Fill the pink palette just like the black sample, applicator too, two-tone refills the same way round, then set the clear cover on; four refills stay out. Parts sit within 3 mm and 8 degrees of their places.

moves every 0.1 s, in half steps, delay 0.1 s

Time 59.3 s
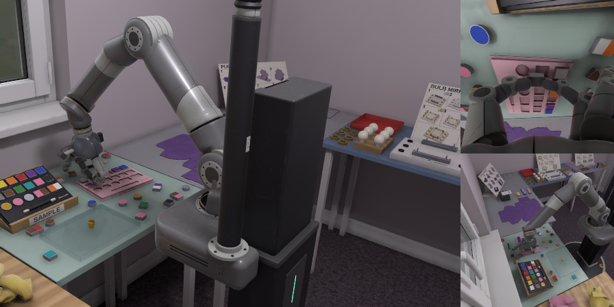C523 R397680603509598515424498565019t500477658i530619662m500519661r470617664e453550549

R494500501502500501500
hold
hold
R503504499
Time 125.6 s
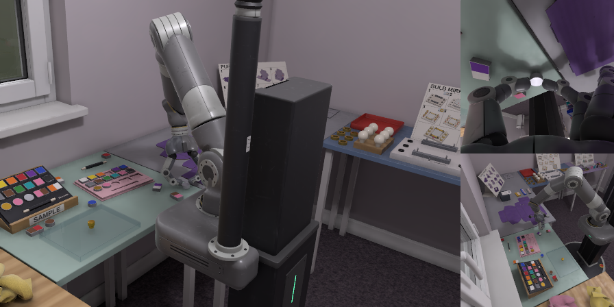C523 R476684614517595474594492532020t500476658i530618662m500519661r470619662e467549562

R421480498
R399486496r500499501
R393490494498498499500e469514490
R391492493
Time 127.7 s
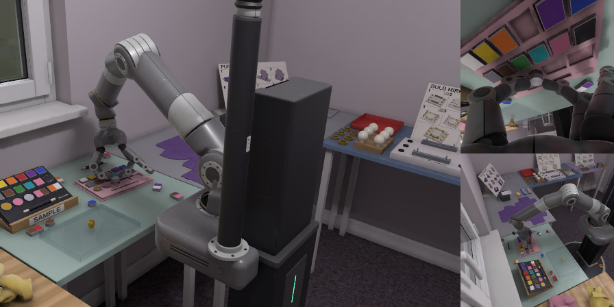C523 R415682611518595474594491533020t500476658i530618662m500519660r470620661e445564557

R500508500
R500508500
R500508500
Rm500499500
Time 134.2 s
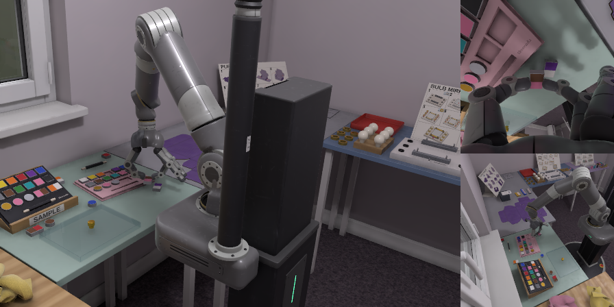C523 R443679609505598482600494495019t500476658i530618662m500519660r470619662e460545550

R436500531500566500500
R434504530502562501500
R438506527501556503500
R453506522501540503500
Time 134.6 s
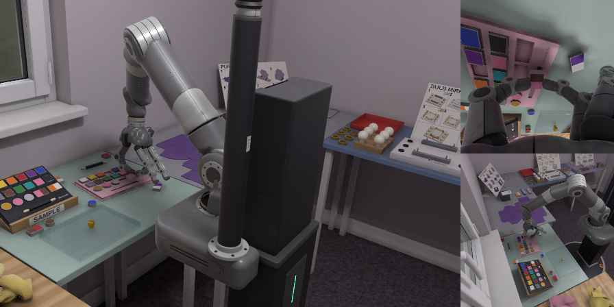C523 R428679616497598482585493448019t500476658i530618662m500519660r470619662e453552552

R469508516502522501500
R484504507502508501500
R494502501
hold
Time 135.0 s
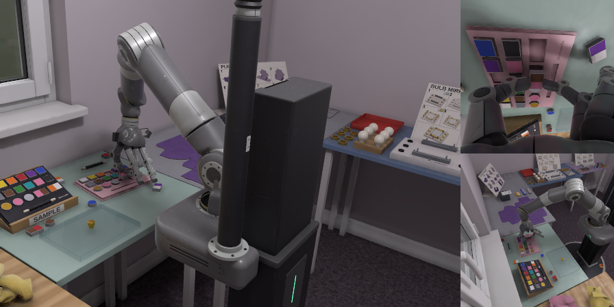C523 R422681619494598483576493435019t500476658i530618662m500519660r470619662e448557553

hold
R502504501
R502508501
R502510501
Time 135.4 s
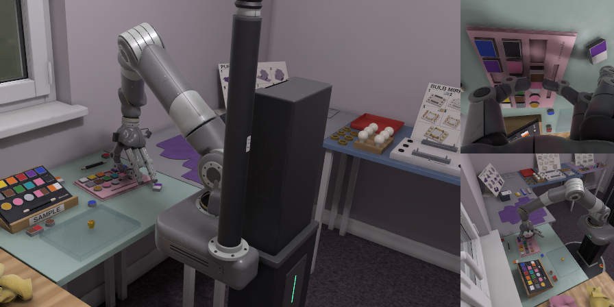C523 R422681619493598483576494436019t500476658i530618662m500519660r470619662e449557553

R500508500
R500508500
R500508500
R500508500
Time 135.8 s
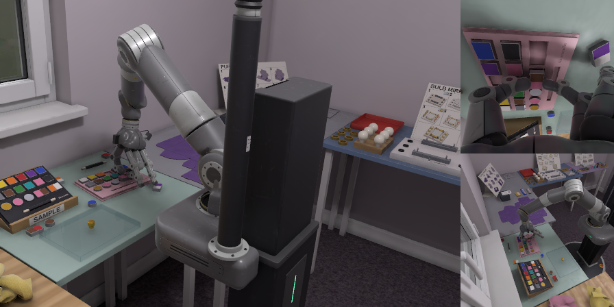C523 R422683619493598483576494436019t500476658i530618662m500519660r470619662e448558554

R501508498
Rm500499500
Rt500499500m500501500
R500500500t500498500m500502500
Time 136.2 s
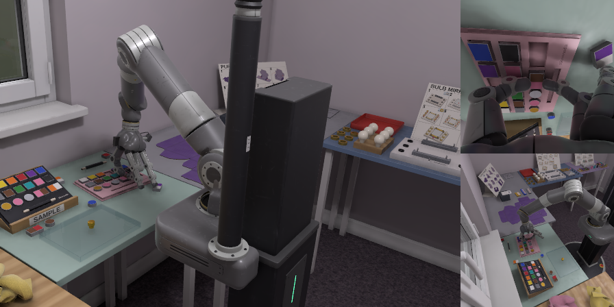C523 R422685619493598483576494436019t500476658i530618662m500519660r470619662e448558554

Rm500503500
Rt500499500i500503497r500503497
Ri500504496r500504496
Rr500504497
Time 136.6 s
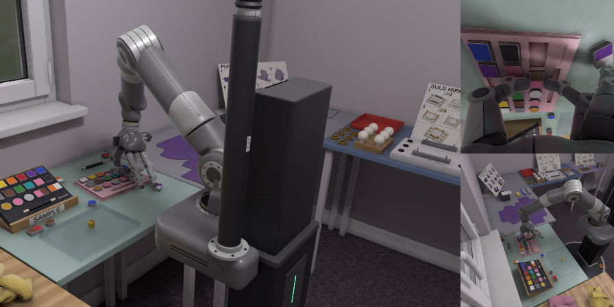C523 R422685619493598483576494436023t500475658i530619661m500522660r470620661e448558554

Ri500503497r500503498
Ri500503498r500502499
hold
R500498500r500501499
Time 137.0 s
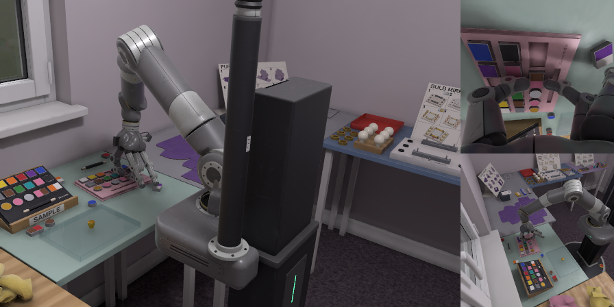C523 R422685619493598483576494436024t500475658i530624657m500522660r470624658e448558554

R502488501
R501474503t500501500
R488460500498496499500
R473454497498492499500t500496500m500504500
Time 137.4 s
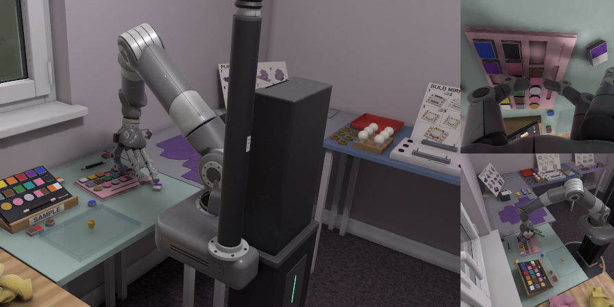C523 R422681619493598483577494436024t500475658i530625657m500522660r470625657e448557553

R465468492498488499500t500488501m500513500
R464488489499486497500t500485508m500520513
R461498490499484497500t500477517m500523517
R460498489498484499500t500475516m500519512
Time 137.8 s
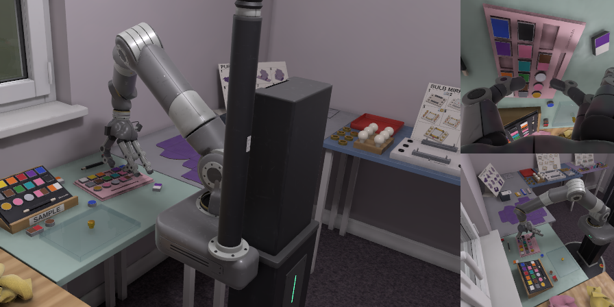C523 R415675617497598481582492444052t500463663i530625657m500539669r470625657e448556551

R462498488498484499500m500515506
R465498488498484499500t500490503m500509502
R464500489500486500500
R464500489500486500500t500499499
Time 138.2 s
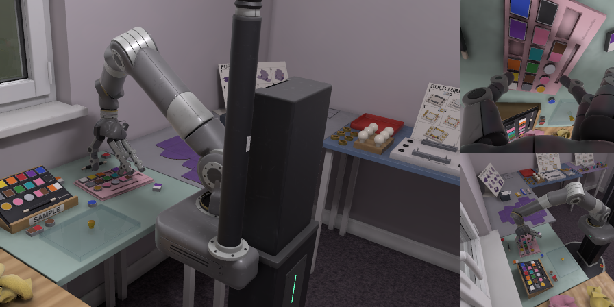C523 R407675615500598480588491453092t500441677i530625657m500556678r470625657e445559551

R467500489499484497500
R466500490499484497500
R464500489498484499500
R466500490500484500500
